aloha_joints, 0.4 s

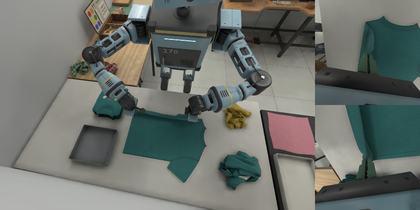R joints 105 43 -107 97 -83 80 -37, 434 -235 858, -28 0 -96, 96 -1 -28, 4. L joints 100 31 -91 97 91 -89 -23, 450 123 913, -18 -1 -98, 98 0 -18, 3. Torso joints 460. Base. Camera 888 30 1741, -50 -12 -86, -18 98 -3
[1.746, 0.534, -1.587, 1.699, 1.586, -1.552, -0.407, 0.03, 1.824, 0.746, -1.868, 1.695, -1.453, 1.389, -0.638, 0.04, 0.460, 0.000, 0.000, 0.000]

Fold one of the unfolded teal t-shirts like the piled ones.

[1.717, 0.404, -1.580, 1.348, 1.621, -1.595, -0.626, 0.00, 1.787, 0.653, -1.853, 1.482, -1.341, 1.484, -0.769, 0.00, 0.460, 0.000, 0.000, 0.000]
